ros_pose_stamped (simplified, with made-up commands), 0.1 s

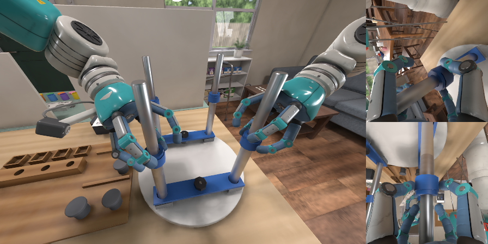R 327 -168 1009, -13 74 -66, -78 33 53, 52, tips 0 -36 123, 35 0 123, 0 29 123, -30 0 123. L 308 12 1008, -53 -54 -65, -19 82 -53, 64, tips 0 39 123, 38 0 123, 0 -39 123, -39 0 123. Base. Head -8 36. Camera 163 -12 1173, 80 -11 -59, -14 -99 0
right_pose: {position: {x: 0.3267, y: -0.1676, z: 1.0092}, orientation: {x: -0.423, y: 0.807, z: 0.393, w: 0.127}}
right_gripper: {position: 0.0515}
right_thumb: {thumb_x: 0.0000, thumb_y: -0.0357, thumb_z: 0.1226}
right_index: {index_x: 0.0354, index_y: 0.0000, index_z: 0.1229}
right_middle: {middle_x: 0.0000, middle_y: 0.0292, middle_z: 0.1228}
right_ring: {ring_x: -0.0300, ring_y: 0.0000, ring_z: 0.1225}
left_pose: {position: {x: 0.3077, y: 0.0124, z: 1.0081}, orientation: {x: 0.006, y: -0.909, z: 0.296, w: 0.294}}
left_gripper: {position: 0.0641}
left_thumb: {thumb_x: 0.0000, thumb_y: 0.0389, thumb_z: 0.1229}
left_index: {index_x: 0.0385, index_y: 0.0000, index_z: 0.1229}
left_middle: {middle_x: 0.0000, middle_y: -0.0386, middle_z: 0.1228}
left_ring: {ring_x: -0.0393, ring_y: 0.0000, ring_z: 0.1229}
base: {forward: 0.0000, left: 0.0000, turn_left: 0.000}
head: {pan: -0.138, tilt: 0.629}

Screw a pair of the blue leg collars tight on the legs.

right_pose: {position: {x: 0.3287, y: -0.1680, z: 1.0088}, orientation: {x: -0.363, y: 0.836, z: 0.383, w: 0.155}}
right_gripper: {position: 0.0377}
right_thumb: {thumb_x: 0.0000, thumb_y: -0.0271, thumb_z: 0.1206}
right_index: {index_x: 0.0218, index_y: 0.0000, index_z: 0.1194}
right_middle: {middle_x: 0.0000, middle_y: 0.0192, middle_z: 0.1193}
right_ring: {ring_x: -0.0199, ring_y: 0.0000, ring_z: 0.1190}
left_pose: {position: {x: 0.3075, y: 0.0123, z: 1.0082}, orientation: {x: 0.006, y: -0.909, z: 0.296, w: 0.294}}
left_gripper: {position: 0.0642}
left_thumb: {thumb_x: 0.0000, thumb_y: 0.0393, thumb_z: 0.1227}
left_index: {index_x: 0.0377, index_y: 0.0000, index_z: 0.1230}
left_middle: {middle_x: 0.0000, middle_y: -0.0387, middle_z: 0.1227}
left_ring: {ring_x: -0.0389, ring_y: 0.0000, ring_z: 0.1229}
